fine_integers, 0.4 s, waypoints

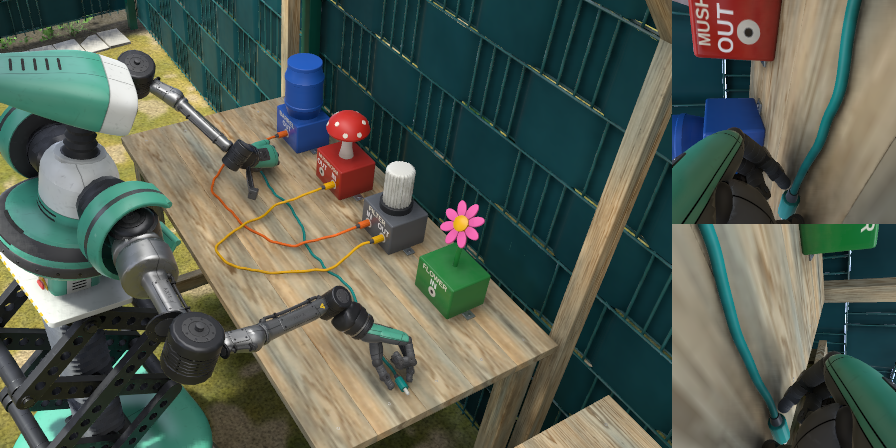R 397 -656 13, -18 -68 -72, 97 -24 -1, 16, tips 15 25 125, 15 68 125, 7 43 75, -10 40 66, -22 39 60. L 595 114 13, 17 67 -72, -97 24 -1, 14, tips 14 -26 124, 15 -67 125, 6 -43 74, -10 -40 66, -21 -39 60. Base. Camera -359 -1239 1235, 52 55 -65, 76 -65 5
39739,-65631,1270,20083,15740,-8268,1598,1466,2457,12453,1478,6775,12534,663,4335,7456,-1012,3988,6607,-2157,3898,5975,59470,11379,1251,-15242,19376,6071,1407,1407,-2620,12422,1492,-6732,12548,635,-4323,7444,-963,-4007,6641,-2141,-3929,6007,0,0,0

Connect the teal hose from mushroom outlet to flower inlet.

39737,-65769,1232,20081,15761,-8277,495,1553,3288,12456,1564,6110,12551,658,4325,7459,-1018,3976,6646,-2119,3973,5924,59557,11576,1329,-15239,19395,6074,496,1512,-3235,12444,1587,-6042,12571,628,-4336,7469,-964,-4008,6652,-2124,-3931,6017,1,0,1
